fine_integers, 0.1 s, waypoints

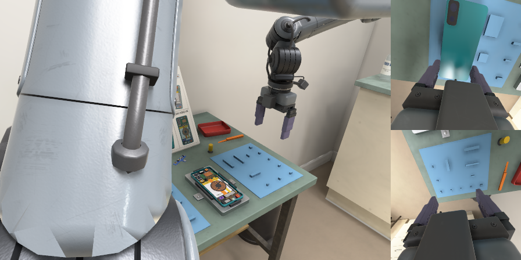R 236 -245 148, 1 0 -100, 100 0 1, 94. L 205 250 59, 17 0 -99, -1 -100 0, 75. Base. Camera -221 378 521, 71 -52 -47, -57 -82 4
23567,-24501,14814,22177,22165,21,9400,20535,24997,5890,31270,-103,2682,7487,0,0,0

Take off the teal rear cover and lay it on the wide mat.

23583,-24533,14809,22172,22162,18,9400,20507,26535,4480,31273,-200,2705,6694,-17,-30,-1
